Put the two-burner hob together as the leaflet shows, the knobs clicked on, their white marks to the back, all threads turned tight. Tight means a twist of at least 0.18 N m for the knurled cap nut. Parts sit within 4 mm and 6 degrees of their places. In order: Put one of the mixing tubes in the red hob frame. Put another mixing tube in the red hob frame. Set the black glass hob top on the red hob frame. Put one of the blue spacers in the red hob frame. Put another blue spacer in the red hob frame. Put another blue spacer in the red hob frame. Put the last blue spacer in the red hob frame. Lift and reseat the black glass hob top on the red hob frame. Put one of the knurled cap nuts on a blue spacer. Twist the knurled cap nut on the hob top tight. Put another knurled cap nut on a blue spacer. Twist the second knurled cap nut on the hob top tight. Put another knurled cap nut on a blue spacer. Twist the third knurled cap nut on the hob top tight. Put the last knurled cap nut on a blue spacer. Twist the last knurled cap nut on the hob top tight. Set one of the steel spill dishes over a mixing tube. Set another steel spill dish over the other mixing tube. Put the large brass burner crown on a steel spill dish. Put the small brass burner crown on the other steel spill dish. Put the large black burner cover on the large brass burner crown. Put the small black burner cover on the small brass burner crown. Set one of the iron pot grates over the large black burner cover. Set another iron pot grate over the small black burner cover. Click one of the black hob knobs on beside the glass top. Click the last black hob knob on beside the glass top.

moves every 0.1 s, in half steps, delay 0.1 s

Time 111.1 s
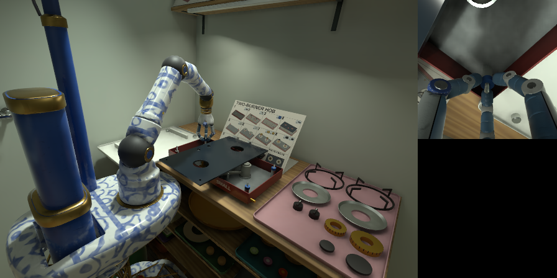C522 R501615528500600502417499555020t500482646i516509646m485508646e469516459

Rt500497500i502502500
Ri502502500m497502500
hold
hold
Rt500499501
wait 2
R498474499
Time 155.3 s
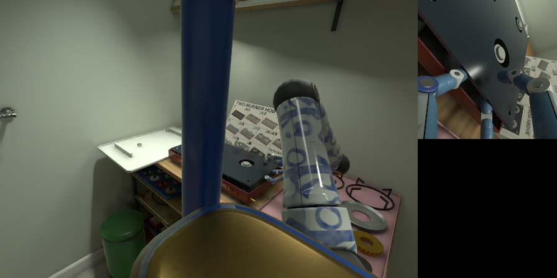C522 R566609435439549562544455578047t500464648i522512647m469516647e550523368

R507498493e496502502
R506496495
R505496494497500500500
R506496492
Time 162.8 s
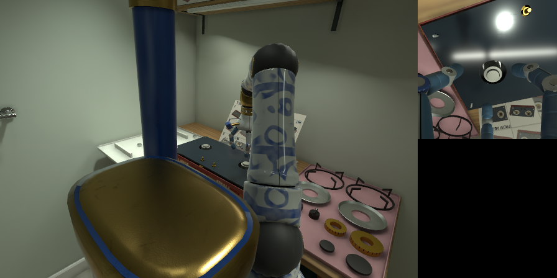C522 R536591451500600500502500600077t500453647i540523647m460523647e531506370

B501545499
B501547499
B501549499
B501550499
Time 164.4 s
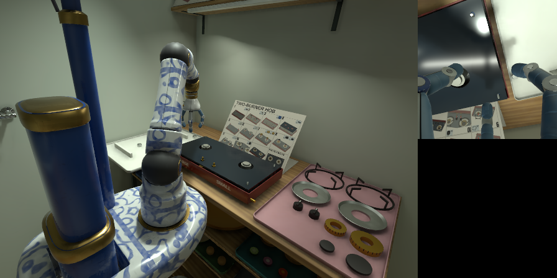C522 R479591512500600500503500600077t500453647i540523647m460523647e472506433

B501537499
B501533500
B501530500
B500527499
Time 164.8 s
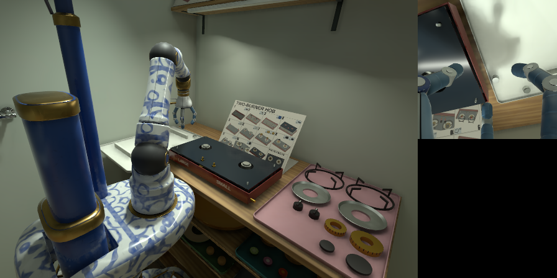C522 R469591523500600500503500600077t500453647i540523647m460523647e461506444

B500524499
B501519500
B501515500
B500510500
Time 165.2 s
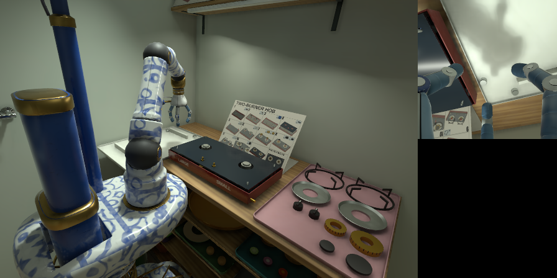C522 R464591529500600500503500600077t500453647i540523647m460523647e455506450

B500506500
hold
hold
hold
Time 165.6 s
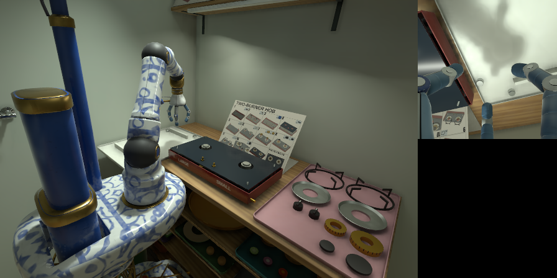C522 R463591530500600500503500600077t500453647i540523647m460523647e454506451

hold
R500496500t500501500i499500500m501500500
R493480500t500506500i495497500m506497500
R481470499t500512500i490494500m510494500
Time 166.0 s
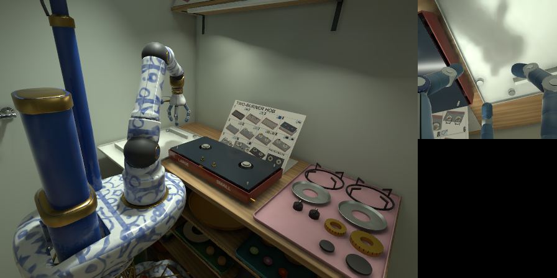C522 R461588530500600500504500600071t500457647i538522647m462522647e454506451

R453496500500498500500t500512500i490494500m510494500
R424530499t500512500i489494500m511494500
R411544500500496500500t500508500i490494500m510494500
R411546497t500507498i491495498m509495498
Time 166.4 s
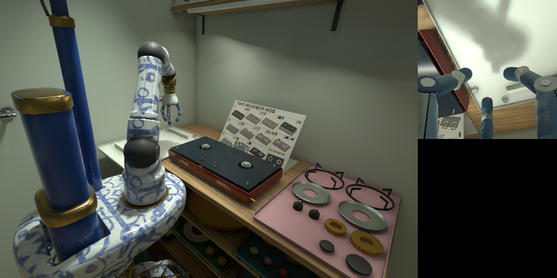C522 R447593530500600500502500600045t500470647i527515647m473515647e449506452

R412548498500498500500t500502500i499499500m502499500
R411548500500496500500t500502499i498499499m502499499
R410548499502496501500t500509497i488493495m512493495
R412548498t500501500i499500500m501500500
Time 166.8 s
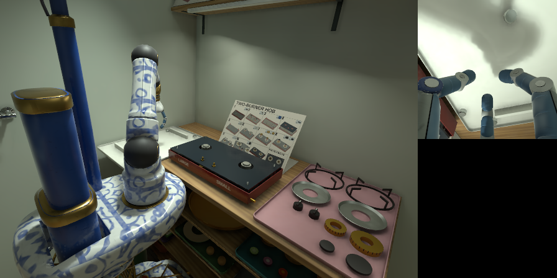C522 R427604530501600500499500600033t500475645i521512645m479512645e442509455

R415548498500496503500t500503500i496498499m505498499
R424546499t500497502i505503503m494503503
R448540500t500498501m496502502
R476534500
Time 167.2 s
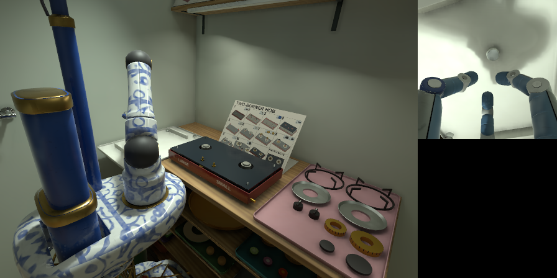C522 R411615529500600500498500600033t500475646i521512646m479512646e435514460

R493520500
hold
hold
hold
hold
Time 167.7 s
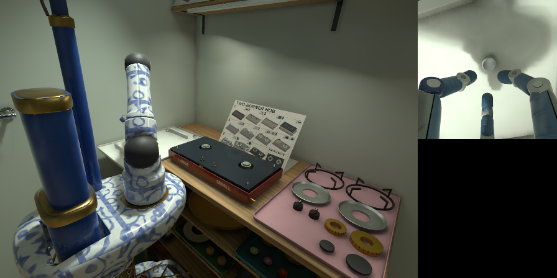C522 R410617529500600500498500600035t500474646i522513646m478513647e435515461

R489514495
R480530490
R484538495501498498500
R492538497
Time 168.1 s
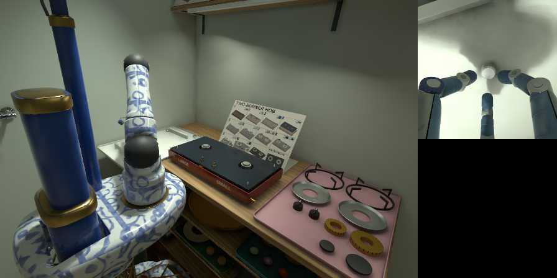C522 R407622528500600500497500600035t500474646i522513646m478513647e432517462

R498532499500500500500
R500522500
R500510500
hold
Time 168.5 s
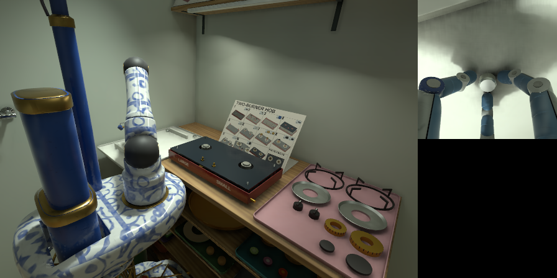C522 R407628528500600500497500600035t500474646i522512646m478513647e432519464

Rt500502500i498499500m503499500
Rt500508500i493496500m507496500
Rt500511500i490494500m511494500
Rt500511500i490494500m510494500
Rt500500499i498499498m503498498
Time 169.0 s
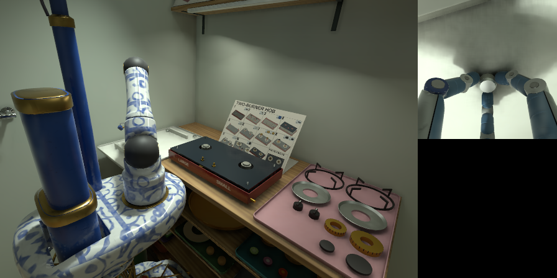C522 R407627528500600500497500600022t500481647i517510647m484510648e432519464

Rt500503497i494496495m506496495
Rt500506495i490494493m510494493
Ri491495495m509495495
hold
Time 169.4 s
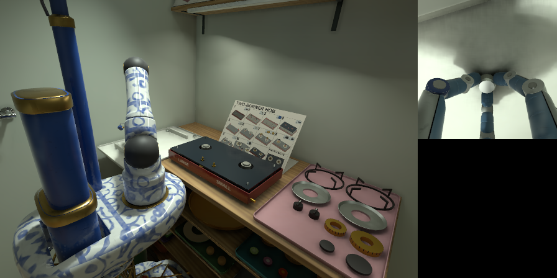C522 R407628528500600500497500600020t500481646i516509646m485509646e432519464

Rm508496496
hold
R500496500
R500476500
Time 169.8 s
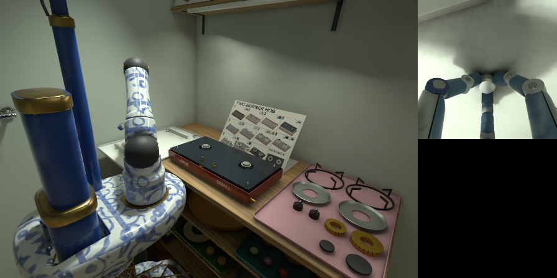C522 R407627528500600500497500600020t500481645i516509646m485509646e432519464

R501452498
R505426496
R515414493
R540424482498492499500
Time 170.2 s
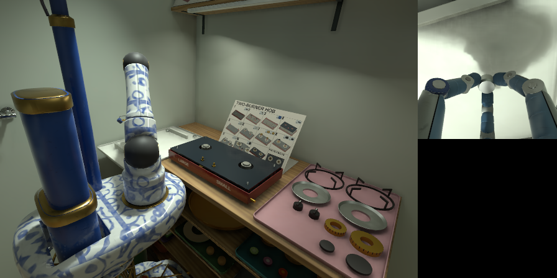C522 R409613527500600501497499600020t500481645i516509646m485509646e434513458

R566444471498484499500
R585468465497482500500
R593486461497480500500
R594494459498480499500m507494496
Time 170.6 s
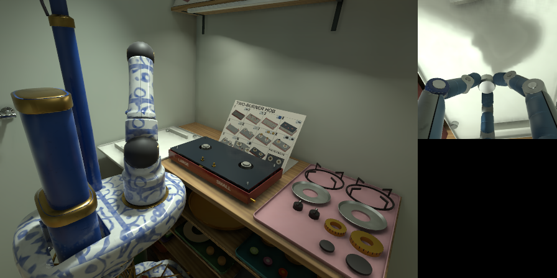C522 R426604520500600500484500599020t500481645i516509646m485509646e444505449

R595496458498480499500
R597496459498480499500
R594496462498482499500
R594496459498482499500
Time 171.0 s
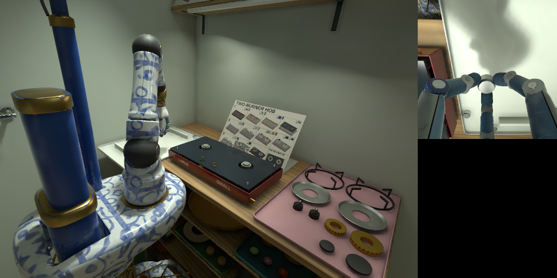C522 R447603511500600500469500595020t500481645i516509646m484508646e451500440

R594496459498480499500
R594496459498480499500
R594496459498482499500
R594494459498482499500
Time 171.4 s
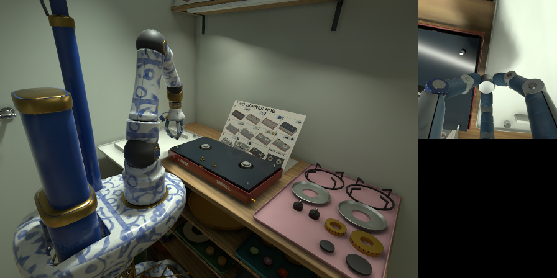C522 R468603502499600501455499589020t500481645i516509646m484508646e456497433

R592494458498480499500
R593496461498480499500
R594496459498480499500i493495496m508496495
R594496459498480499500
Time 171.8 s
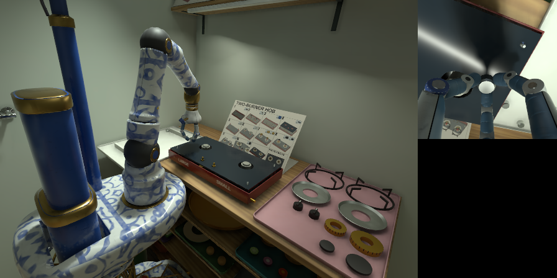C522 R489602493499600500442499581020t500481645i516509645m484508646e461496429

R594496459500480497500
R593496461500482497500
R593494461498482499500
R594494459498480499500
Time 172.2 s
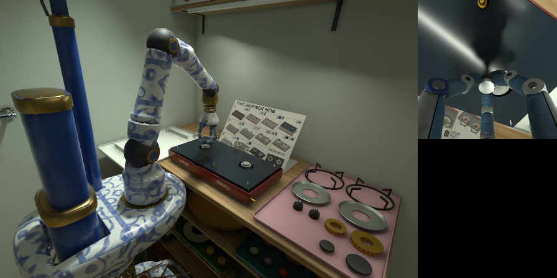C522 R510601485499600500430499572020t500481645i516508645m485509645e467497428

R594496459498480499500
R593496461500482497500
R593496461500482497500m507495497e533512509
R594494459498480499500
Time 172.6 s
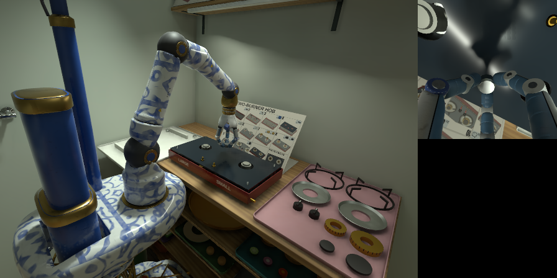C522 R531600476500600500420500561020t500481645i516508645m485509645e475500429

R593494461498480499500
R592496458498482499500
R594496459500480497500
R593496461501480498500
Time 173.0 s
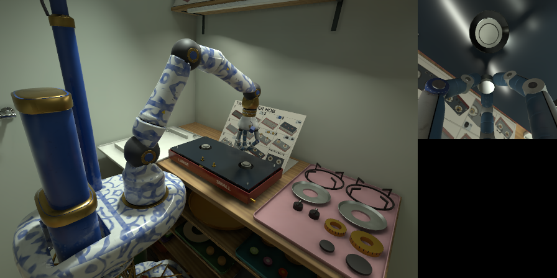C522 R552599467500600500412500547020t500481645i516508645m485508645e486505430

R591496460500482500500
R589498463498480499500
R582502466500480497500
R556512477500488497500
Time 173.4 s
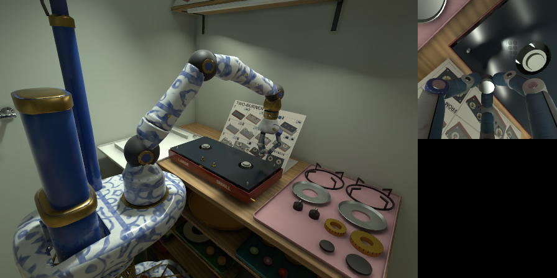C522 R572599458499600500406499533020t500481645i516508645m485508645e499513429

R528520488
R510514497
hold
hold
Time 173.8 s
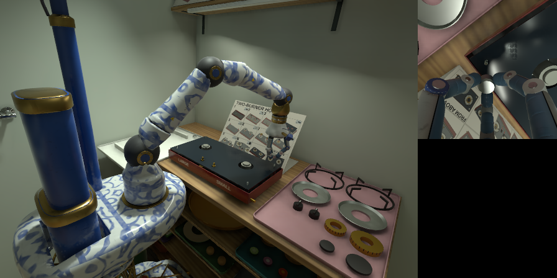C522 R576602457500600500405500532020t500481645i516508645m485508645e502515429

R500500500
R500502497t500508496i491494495m509494495
R503508490t500512495i487492493m513492493
R506514482499500502500
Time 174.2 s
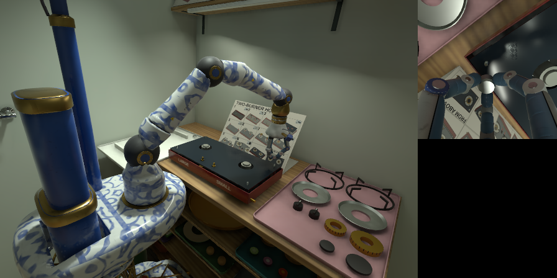C522 R576603456500600500405500532020t500481645i516508645m485508645e502515429

R506516482t500512495i486491493
R503514485499500502500i486491492m513491493
R501512491
R501512496
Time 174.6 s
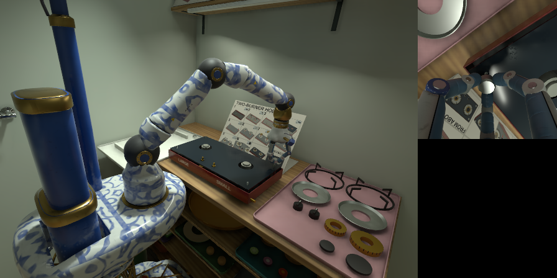C522 R577606453499600499405499532019t500482645i515508645m485508645e504516428

hold
hold
R500500500
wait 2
R500502500
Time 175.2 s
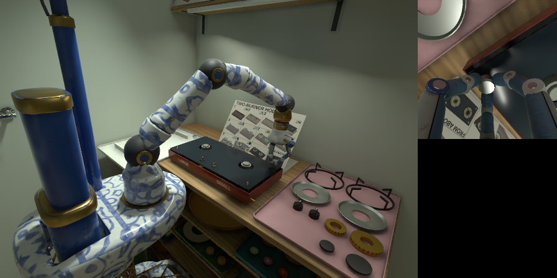C522 R577607452499600499405499532019t500482645i515508645m485508645e504517428

R500506500
R500506500
R500506500
R500508500
